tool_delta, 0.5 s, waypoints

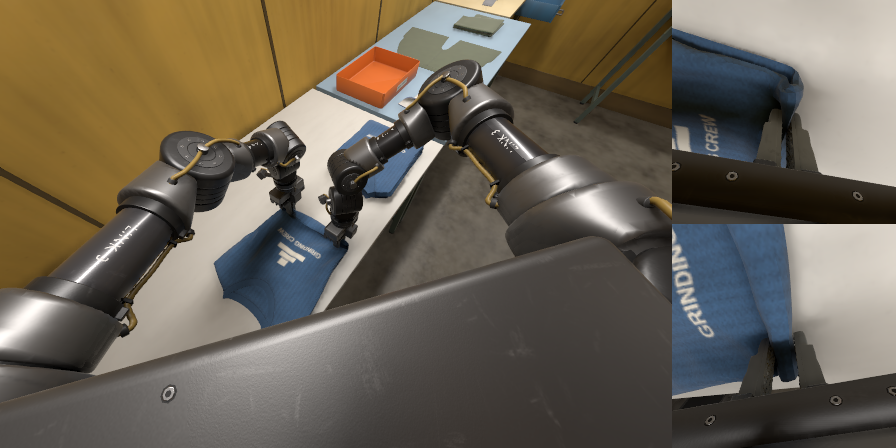R 11 657 315, -6 100 -7, 58 9 81, 22. L -159 657 438, -5 100 -7, 58 9 81, 7. Base. Head -15 60. Camera 1492, 0 87 50, 100 0 0

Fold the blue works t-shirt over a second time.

R500501499500500500515 L500502500500500500531 B500500501
